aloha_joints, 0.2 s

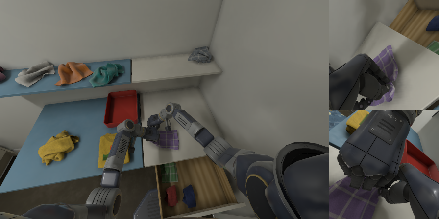R joints 11 35 -44 51 59 -61 -70, 520 -20 811, 0 0 -100, 18 98 0, 0, tips 19 44 123, 20 59 124, 8 52 126, -13 50 121, -27 52 109. L joints -18 18 6 66 40 -76 -98, 444 -11 811, 15 -9 -98, 18 98 -7, 0, tips 13 -33 124, 17 -47 124, 4 -46 126, -12 -47 122, -27 -49 109. Torso joints 694. Base. Head -10 52. Camera 113 -18 1549, 60 -10 -79, -17 -98 0
[-0.322, 0.307, 0.113, 1.160, 0.696, -1.325, -1.718, 0.00, 0.013, -0.033, 0.124, 0.017, -0.047, 0.124, 0.004, -0.046, 0.126, -0.012, -0.047, 0.122, -0.027, -0.049, 0.109, 0.187, 0.616, -0.772, 0.886, 1.034, -1.064, -1.213, 0.00, 0.019, 0.044, 0.123, 0.020, 0.059, 0.124, 0.008, 0.052, 0.126, -0.013, 0.050, 0.121, -0.027, 0.052, 0.109, 0.694, 0.000, 0.000, 0.000, -0.174, 0.906]

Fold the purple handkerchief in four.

[-0.307, 0.309, 0.118, 1.121, 0.702, -1.307, -1.757, 0.00, 0.017, -0.052, 0.117, 0.020, -0.036, 0.119, 0.004, -0.041, 0.123, -0.012, -0.047, 0.122, -0.027, -0.049, 0.109, 0.149, 0.626, -0.761, 0.820, 1.057, -1.025, -1.245, 0.00, 0.021, 0.080, 0.101, 0.020, 0.040, 0.116, 0.005, 0.039, 0.119, -0.013, 0.050, 0.121, -0.027, 0.052, 0.109, 0.694, 0.000, 0.000, 0.000, -0.174, 0.906]
